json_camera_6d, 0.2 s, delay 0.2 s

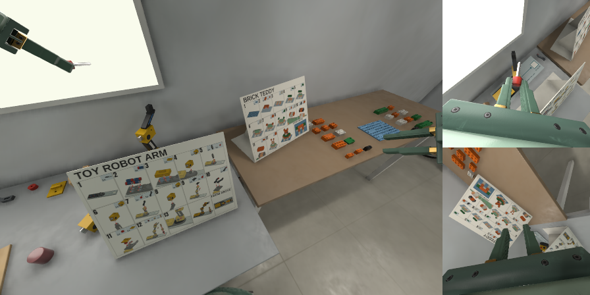R 440 -9 382, -37 8 93, -22 96 -17, 27. L -350 -184 323, 23 14 96, 84 46 -27, 17. Base. Head 3 46. Camera 569, 0 -70 -72
{"right": {"position": [0.440, -0.009, 0.382], "rotation": [0.902, 0.267, 0.339, -0.221, 0.960, -0.170], "gripper": 0.027}, "left": {"position": [-0.350, -0.184, 0.323], "rotation": [0.483, -0.875, 0.015, 0.845, 0.461, -0.271], "gripper": 0.017}, "base": [0.000, 0.000, 0.000], "head": [0.048, 0.798]}

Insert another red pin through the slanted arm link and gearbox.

{"right": {"position": [0.440, -0.009, 0.382], "rotation": [0.902, 0.268, 0.340, -0.221, 0.960, -0.170], "gripper": 0.027}, "left": {"position": [-0.274, -0.221, 0.361], "rotation": [0.150, -0.968, 0.202, 0.988, 0.153, 0.001], "gripper": 0.015}, "base": [0.000, 0.000, -0.001], "head": [0.048, 0.798]}
